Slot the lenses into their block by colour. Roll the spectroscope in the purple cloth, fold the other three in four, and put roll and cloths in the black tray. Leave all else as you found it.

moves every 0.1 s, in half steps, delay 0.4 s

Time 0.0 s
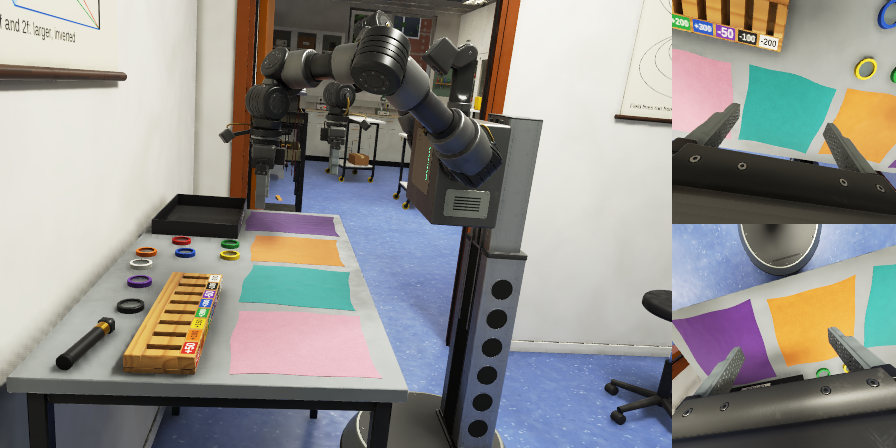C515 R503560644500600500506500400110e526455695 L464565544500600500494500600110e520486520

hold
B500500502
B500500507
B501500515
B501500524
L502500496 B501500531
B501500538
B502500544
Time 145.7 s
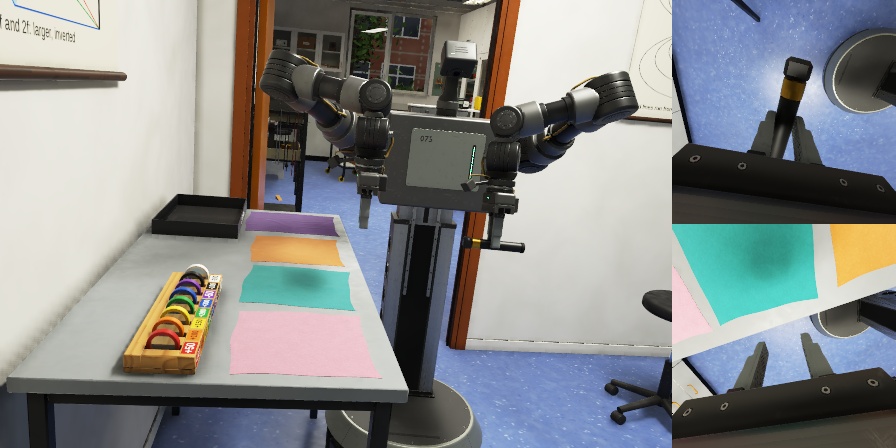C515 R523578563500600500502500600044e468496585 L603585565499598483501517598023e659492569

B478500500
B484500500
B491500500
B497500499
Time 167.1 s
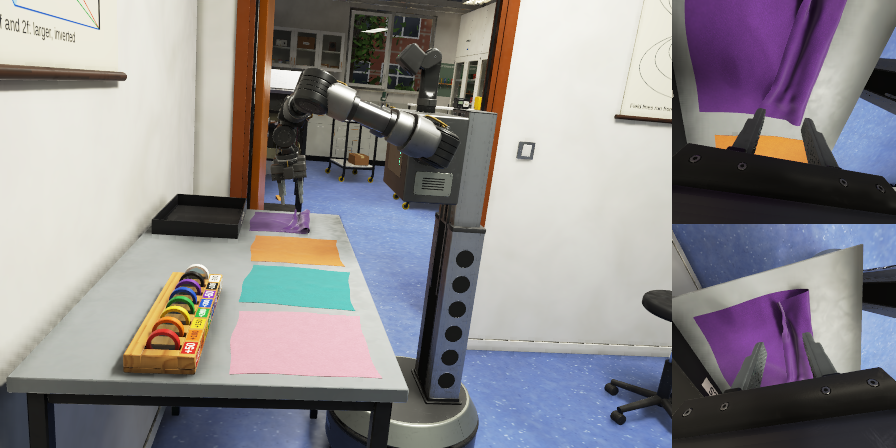C515 R470594717517599501598483506048e476502771 L473594677518598501598482507048e487504624

R520516484488500512500 L517516511511502515497
R522520483485502515500 L521518513512500518500
R525520482484502517497 L522518516514500519500
R526520480484500517500 L522520516514500519500
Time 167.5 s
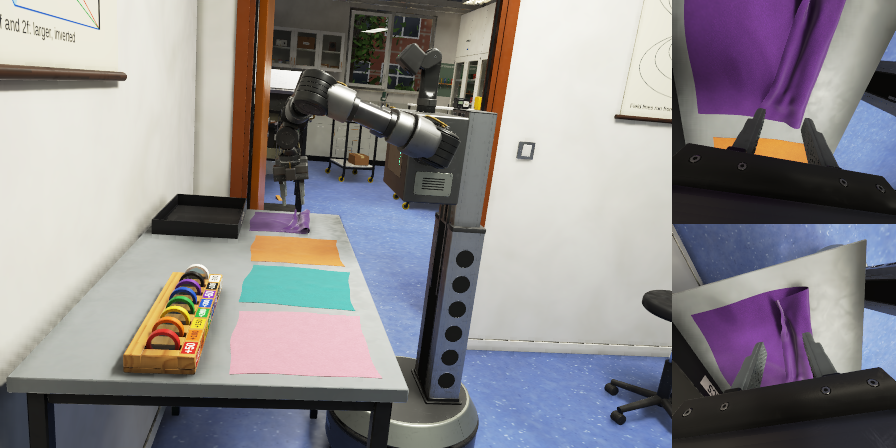C515 R471595716513599499599487507048e475502772 L474595678514599503599486506048e487504623

R526520480484500517497 L522520514514500519500
R523522482487502516500 L521522513512500518500
R519524486488502512500 L517524511509500515500
R513530490492500508500 L511530509507500509500
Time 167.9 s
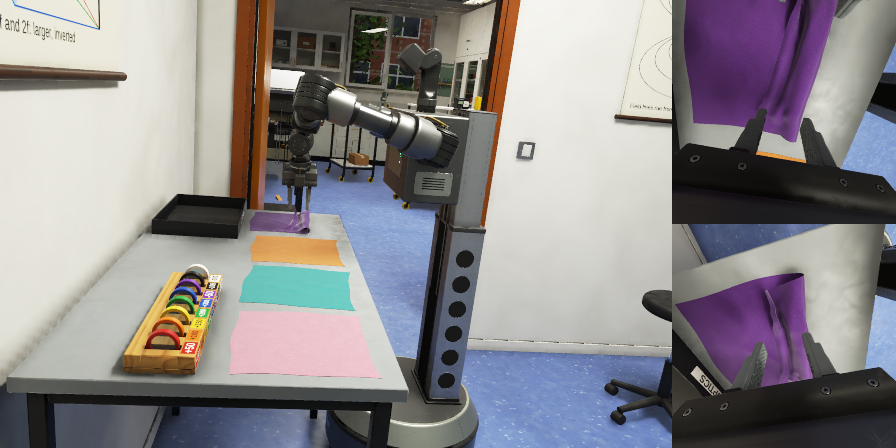C515 R477599712501599488600499507045e475506776 L478599681501599512600499505045e487507617

R507532494496500505500 L507532505506500507500
R503534497e493522495 L502534501
R501532498 L500532500
R500526500 L502526501
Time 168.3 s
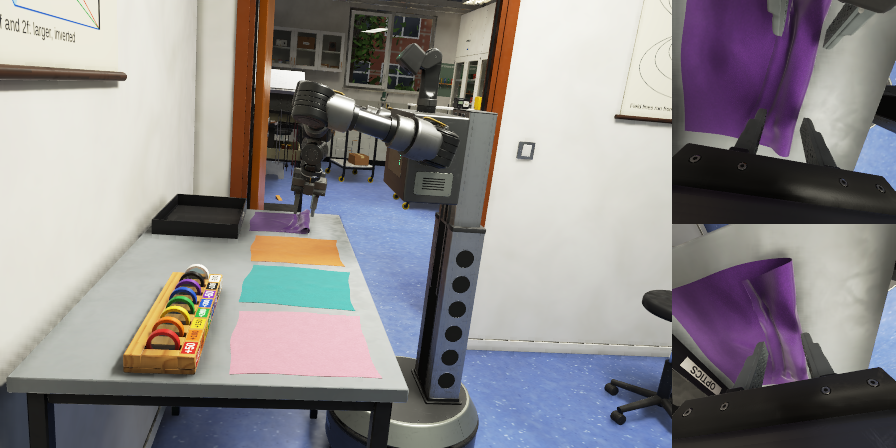C515 R481604708491597479599511505045e473510777 L482604684489597520599510505045e486512614

R502518501 L502518501
L500510500
R500502500
hold
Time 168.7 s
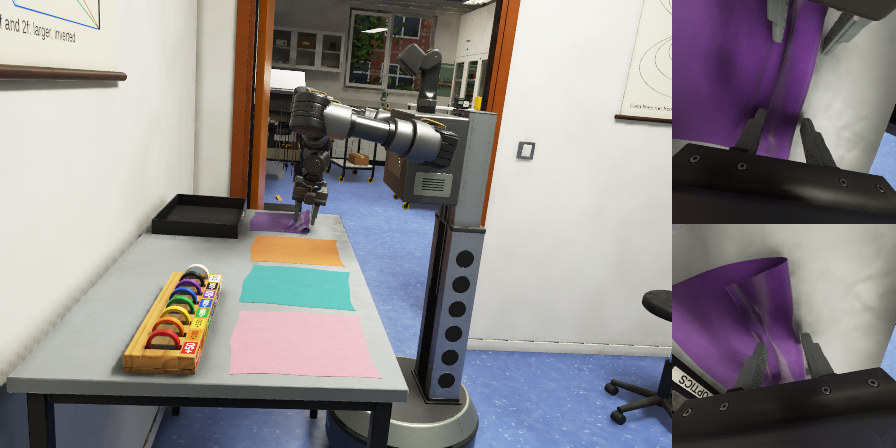C515 R481611708489597478599512505045e472516775 L483611684487597522599512506045e485519614

hold
R500500500500500500496 L500500500500500500496
hold
hold
L500500500500500500496
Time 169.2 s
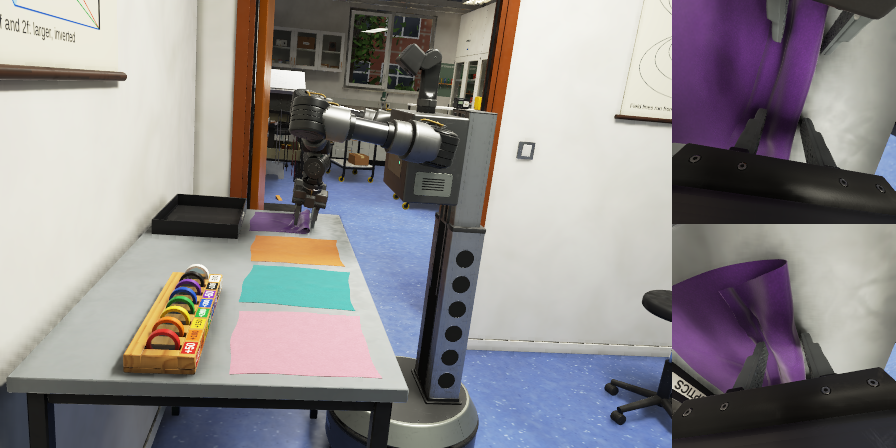C515 R482613708489597478599512505045e472518775 L483613684487597522599512505045e484521614

R502500501500500500496
L502500501500500500496
R500500500500500500496
L500498500500500500496
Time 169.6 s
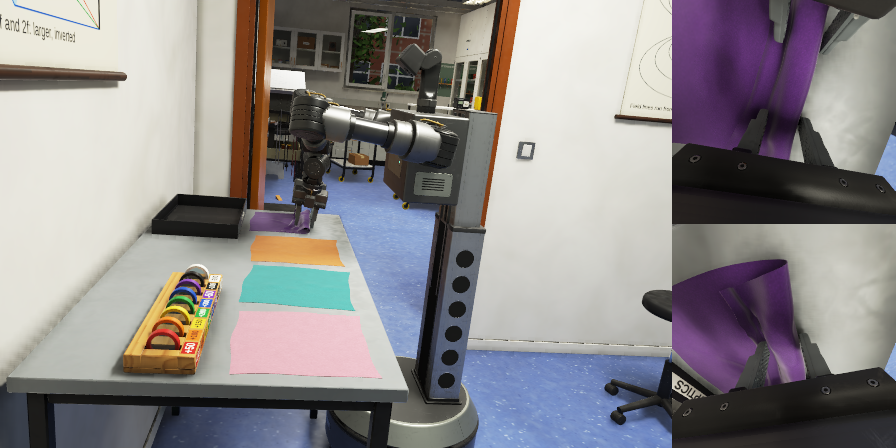C515 R481613708489597478599512505041e472518775 L483613684487597522599512505037e484521614

R500498500500500500496
L500500500500500500496
R500500500499500502496
L500500500500500500496
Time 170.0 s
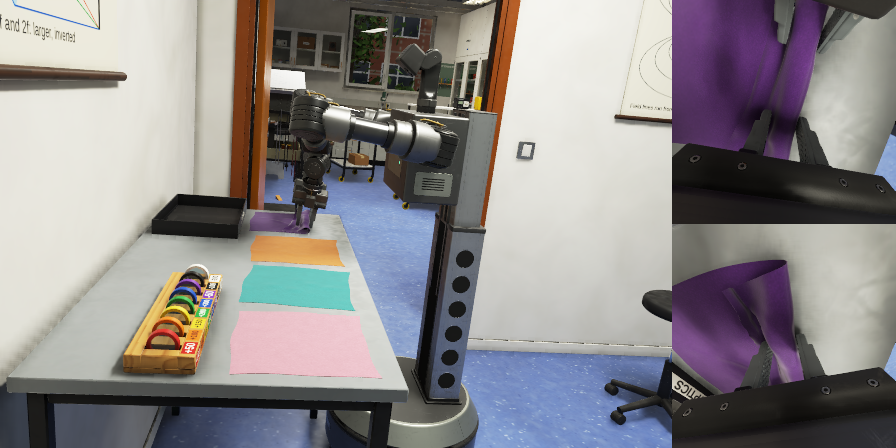C515 R482613708489597478599512505033e472518775 L483613684487597522599512505029e484521614

R500500500500500500496
L500500500500500500496
R500500500500500500505
hold
